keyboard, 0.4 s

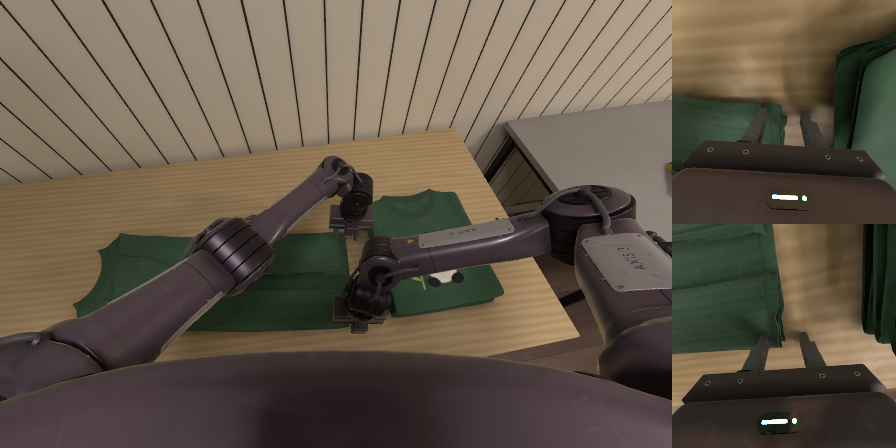R 39 717 163, -11 99 0, 99 11 0, 44. L 28 716 404, -11 99 0, 99 11 -1, 47. Base. Head 0 58. Camera 734, 0 85 53, 100 0 0

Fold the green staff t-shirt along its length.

R> a1 f4 L> f3
